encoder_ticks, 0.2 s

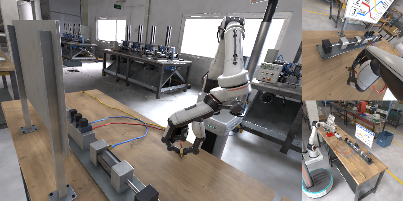R joints -29 22 101 -60 64 95, 642 191 89, 9 11 -99, 56 -83 -5, 2, tips 24 50 154, 26 81 156, 9 64 89, -15 61 79, -31 60 72. Torso joints 518. Base. Camera 1067 422 445, -68 -64 -35, -71 70 11
1717,2298,3198,1365,2778,3134,2,24,50,154,26,81,156,9,64,89,-15,61,79,-31,60,72,518,0,0,2048

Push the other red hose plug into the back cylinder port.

1739,2350,3127,1338,2872,3175,0,25,57,151,27,74,152,9,64,89,-15,61,79,-30,59,73,518,0,0,2048
